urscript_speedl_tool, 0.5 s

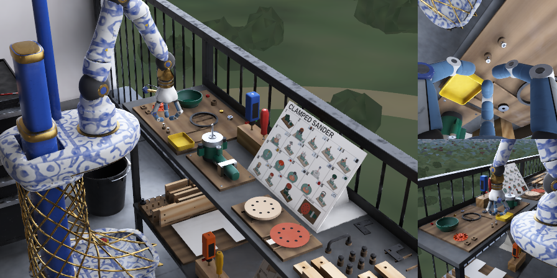R -165 1222 2264, 0 100 0, 77 0 64, 24, tips 0 -27 133, 14 8 133, -14 8 133. Base. Camera 1298, 0 50 86, 100 0 0

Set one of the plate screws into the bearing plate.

speedl(in_tool([0.000, 0.003, 0.043, 0.00, 0.00, 0.00]), a=5)
rq_move(228)
set_thumb([0.000, 0.018, 0.000])
set_index([-0.003, -0.002, -0.002])
set_middle([0.002, -0.002, -0.002])
set_base([0.000, 0.000, 0.000])
